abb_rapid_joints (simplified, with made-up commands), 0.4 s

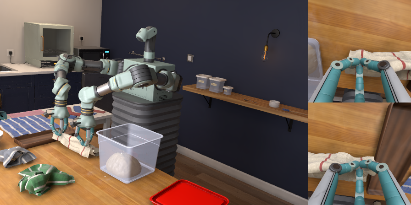R joints 98 17 -114 83 -104 80 -32, 561 -76 969, 4 1 -100, -31 -95 -2, 1, tips 0 -9 144, 8 2 143, -8 5 144. L joints 106 20 -125 94 -98 71 0, 526 112 970, 4 1 -100, 67 -74 1, 2, tips 0 10 145, 8 -4 144, -8 -4 144. Torso joints 435. Base. Camera 1332 1321 1579, -70 -67 -25, -70 70 9
T_ROB_R: MoveAbsJ [98.4,16.9,-114.4,82.9,-103.9,80.2,-31.6], v10, fine, tool0;
T_ROB_R: g_MoveTo 1.4;
T_ROB_R: Set_thumb [0.0,-9.1,144.2];
T_ROB_R: Set_index [7.6,2.3,143.3];
T_ROB_R: Set_middle [-7.9,4.6,143.7];
T_ROB_L: MoveAbsJ [105.7,20.4,-124.7,94.5,-98.4,71.1,-0.4], v10, fine, tool0;
T_ROB_L: g_MoveTo 2.1;
T_ROB_L: Set_thumb [0.0,10.0,144.8];
T_ROB_L: Set_index [7.6,-3.6,143.7];
T_ROB_L: Set_middle [-7.6,-4.2,144.2];
Set_torso [434.9];
Set_base [0.0,0.0,0.0];

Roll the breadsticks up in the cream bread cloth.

T_ROB_R: MoveAbsJ [100.6,21.3,-114.6,96.3,-110.8,76.9,-19.4], v150, fine, tool0;
T_ROB_R: g_MoveTo 0.5;
T_ROB_R: Set_thumb [0.0,-4.1,141.9];
T_ROB_R: Set_index [-1.2,-0.6,138.5];
T_ROB_R: Set_middle [1.0,-0.5,138.6];
T_ROB_L: MoveAbsJ [109.1,20.8,-126.3,106.0,-106.0,68.0,14.1], v150, fine, tool0;
T_ROB_L: g_MoveTo 0.0;
T_ROB_L: Set_thumb [0.0,3.3,141.5];
T_ROB_L: Set_index [-1.6,0.6,138.4];
T_ROB_L: Set_middle [1.6,0.8,138.8];
Set_torso [435.7];
Set_base [0.1,0.0,0.0];
